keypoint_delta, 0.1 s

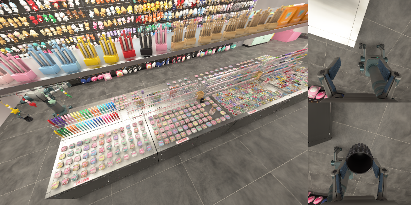R -2156 1258 961, 0 100 0, -80 0 -60, 65. L -1791 1258 1240, 0 100 0, -79 0 -61, 96. Base. Camera 1488, -5 73 68, 100 6 0

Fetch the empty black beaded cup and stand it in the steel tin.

R500500500495499496506499504 L500500500 B485553467
